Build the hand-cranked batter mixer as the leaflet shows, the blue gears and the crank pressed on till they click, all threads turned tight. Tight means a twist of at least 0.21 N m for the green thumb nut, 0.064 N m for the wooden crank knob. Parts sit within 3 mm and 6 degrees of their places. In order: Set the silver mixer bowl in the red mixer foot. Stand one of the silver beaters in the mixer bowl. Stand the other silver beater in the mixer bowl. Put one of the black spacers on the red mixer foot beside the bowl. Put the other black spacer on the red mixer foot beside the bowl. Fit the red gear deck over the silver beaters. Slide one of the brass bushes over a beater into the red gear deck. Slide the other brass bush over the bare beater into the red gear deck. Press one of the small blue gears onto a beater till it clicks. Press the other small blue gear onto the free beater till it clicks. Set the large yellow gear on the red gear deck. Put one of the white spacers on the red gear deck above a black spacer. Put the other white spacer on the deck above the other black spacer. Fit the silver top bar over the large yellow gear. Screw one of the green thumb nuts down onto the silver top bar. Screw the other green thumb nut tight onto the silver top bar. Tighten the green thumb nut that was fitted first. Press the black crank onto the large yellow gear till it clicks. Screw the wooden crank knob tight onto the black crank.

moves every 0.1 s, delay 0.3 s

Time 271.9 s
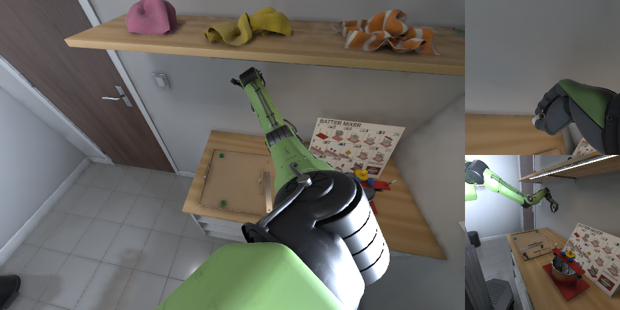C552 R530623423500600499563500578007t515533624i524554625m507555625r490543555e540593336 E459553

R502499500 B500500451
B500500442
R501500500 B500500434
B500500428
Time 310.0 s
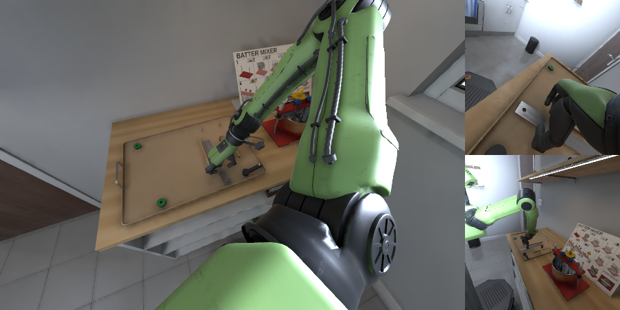C552 R490625329500600500410500456026t516518606i516575607m506544574r490540566e551518339 E459553

R500516500e500516500
R499509500e500509500
hold
R500501500t501500500
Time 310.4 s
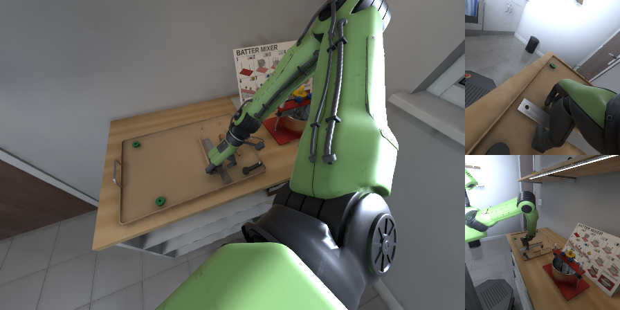C552 R490626329500600500410500456026t516518606i516575607m506544574r490540566e552518340 E459553

hold
Ri500501501
Rt500503500i500498501
Rt500505500i500496501
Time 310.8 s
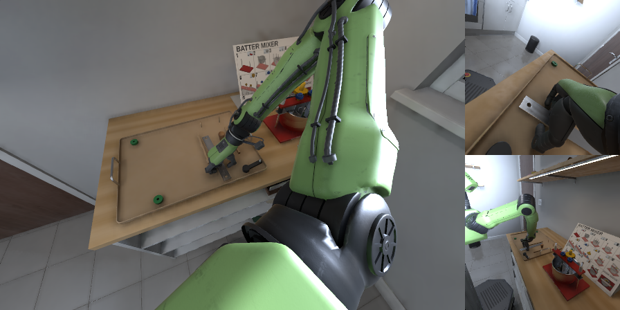C552 R490625329500600500410500456026t516518606i517575607m506544574r490540566e551517339 E459553

hold
Ri500495500
Ri501495500
Ri501495500
Rt500496500i501495500
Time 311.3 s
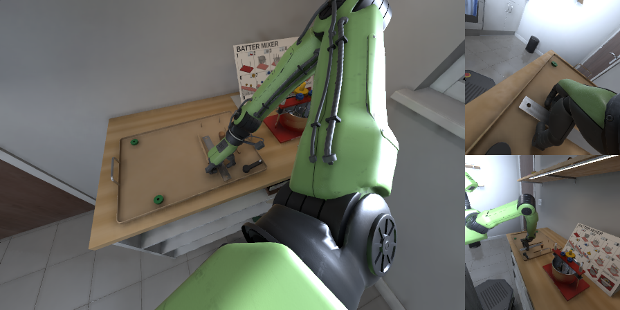C552 R490625329500600500410500456021t516522606i516573607m506544574r490540566e551517340 E459553

hold
Ri500496501
Ri500496501
hold
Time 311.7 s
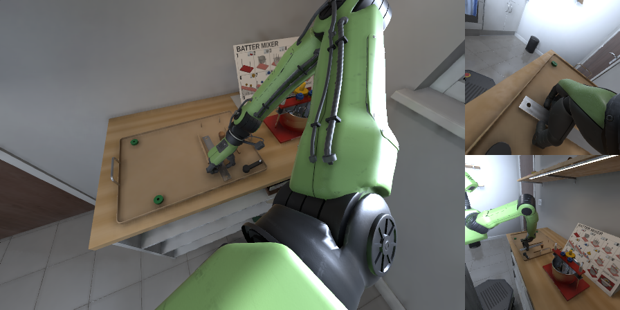C552 R490625329500600500410500456018t516522606i517568607m506544574r490540566e551517339 E459553

Ri500495500
Ri501495500
Ri501495500
Ri500499500
Rt500505499i500496498m500500499r500500499
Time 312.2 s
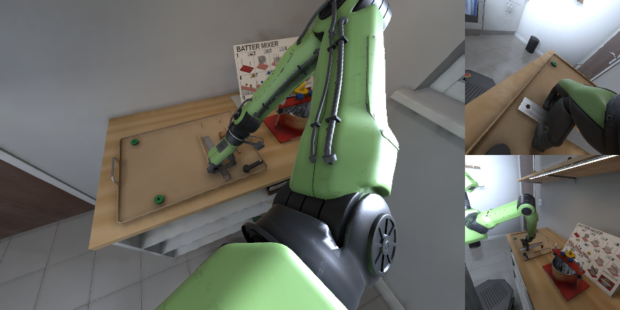C552 R490625329500600500410500456019t516519606i518564608m506543574r490540566e551517340 E459553

Rt501511498i502492496m500500497r500500497
Rt501513497i502489495
Ri502488494m500500497r500500497
Rt500511495i502486492m500500497r500500497
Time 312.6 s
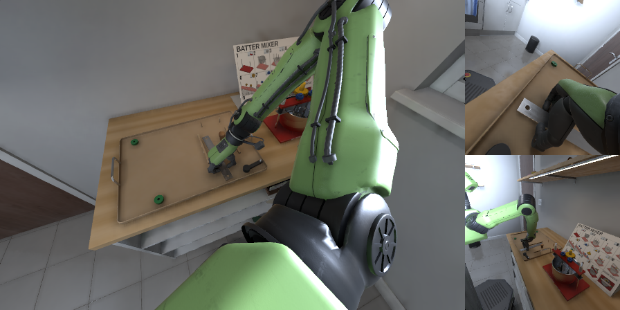C552 R490625329500600500410500456017t516521606i518562607m506543574r490540566e551517339 E459553

Rm500500497r500500497
Rm500500497r500500497
hold
Rt501513494i503483490m500500497r500501497
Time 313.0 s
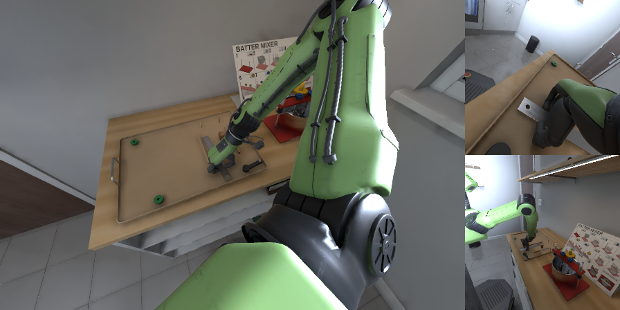C552 R490625330500600500410500456015t517523608i518563608m506544570r490540561e551517340 E459553

R500498500497500499500t501514494m500500497r500501498
R500494500494500497500t500514493i502482489m500501498r500501499
R500490499492500496500t499515493i501482489r500501500
R500488497492501496500t499515492
R501492490492503497500t500516491i499481488
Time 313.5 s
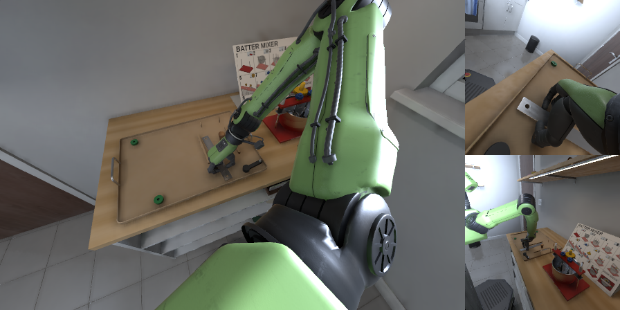C552 R490625330501600499410500456015t518524608i520563608m506544566r490541558e550517339 E459553

R501497485493505497500
R501500482494505498500t502517489i504480487
R501501483496505499500
R500504488499503500500t501519489i503479487
